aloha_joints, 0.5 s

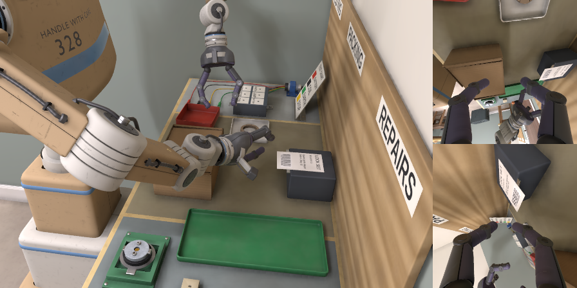R joints 66 18 -118 82 24 -15 -83, 504 36 933, 58 75 -32, -47 -1 -88, 26, tips 0 -21 146, 0 21 147. L joints 83 52 -92 118 -56 -4 -31, 376 185 962, 15 -46 -88, 99 -1 17, 56, tips 0 37 146, 0 -36 147. Torso joints 568. Base. Camera 499 -778 1463, -11 83 -55, 99 14 1
[1.444, 0.912, -1.607, 2.052, -0.982, -0.072, -0.537, 0.45, 0.000, 0.037, 0.146, 0.000, -0.036, 0.147, 1.157, 0.320, -2.058, 1.429, 0.414, -0.270, -1.446, 0.20, 0.000, -0.021, 0.146, 0.000, 0.021, 0.147, 0.568, 0.000, 0.000, 0.000]

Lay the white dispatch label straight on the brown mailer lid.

[1.444, 0.912, -1.607, 2.053, -0.982, -0.072, -0.537, 0.44, 0.000, 0.036, 0.146, 0.000, -0.036, 0.147, 1.157, 0.321, -2.058, 1.429, 0.415, -0.271, -1.446, 0.20, 0.000, -0.021, 0.146, 0.000, 0.021, 0.147, 0.568, 0.012, 0.001, 0.000]
